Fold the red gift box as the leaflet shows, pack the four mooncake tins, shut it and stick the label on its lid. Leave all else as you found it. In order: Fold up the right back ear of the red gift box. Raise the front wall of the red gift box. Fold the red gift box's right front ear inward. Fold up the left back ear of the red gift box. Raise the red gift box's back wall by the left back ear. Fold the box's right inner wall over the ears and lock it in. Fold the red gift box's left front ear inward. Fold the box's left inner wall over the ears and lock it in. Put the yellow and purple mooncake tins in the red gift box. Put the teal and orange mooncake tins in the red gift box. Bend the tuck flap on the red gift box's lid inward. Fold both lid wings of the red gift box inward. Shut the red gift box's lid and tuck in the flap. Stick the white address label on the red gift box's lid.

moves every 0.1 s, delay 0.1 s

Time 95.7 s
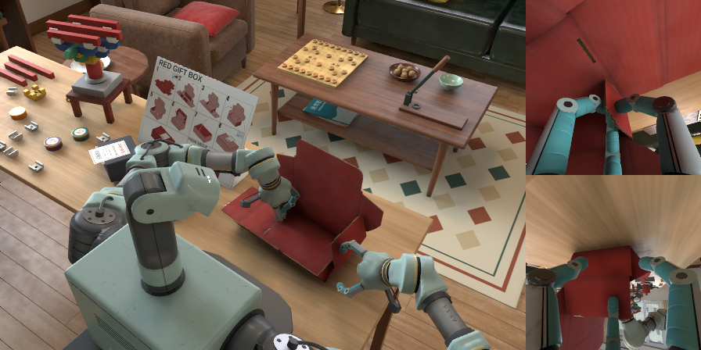C542 R555749435462569561408464483082t500451647i543525646m457524646e596710331 L518762497527594522423508563000t500510631i506495632m496495632e432709489

hold
Rm498503500
R496500500500501499500t500499499
R479503501501507500500m498503500
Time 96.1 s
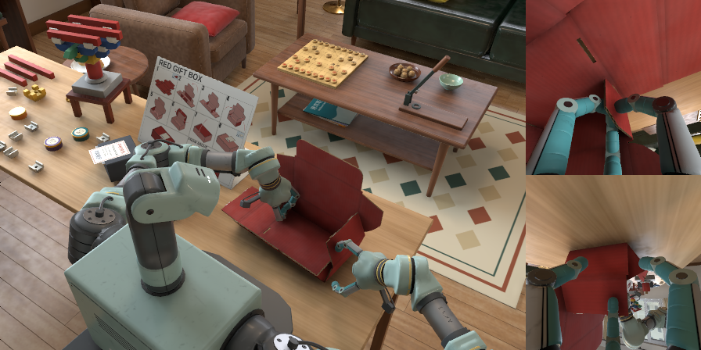C542 R555749435462569561408463484083t500450647i543525646m457525646e596710331 L518762497527594522423508563000t500510631i506495632m496495632e432709489

R462505501503512500500t500501500i499500500m500501500
R460505503505513502500t500506500i493496500m508496500
R471503505506510502500t500514499i483490498m518490498e493520507
R483503506506506503500t500521496i474485493m527485494
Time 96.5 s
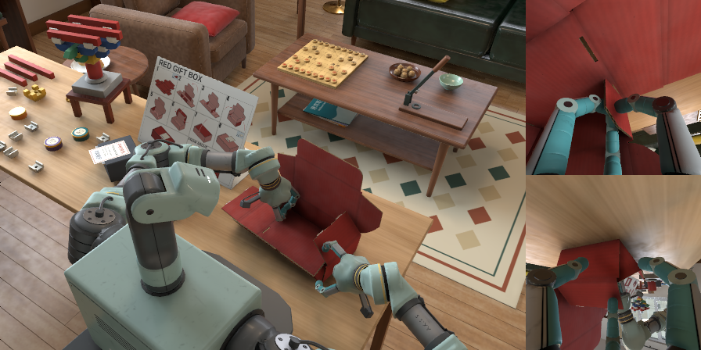C542 R544751436469565569407463494072t500456646i537521646m460521646e594717333 L518762497528594522423508563000t500510631i506495632m496495632e432709489

R488504507506504503500t500498500i503502500m500503500
R495504510i512508502m492507501
R503502514t500487502i520514504m486511503
R510501517i515511502m489507502
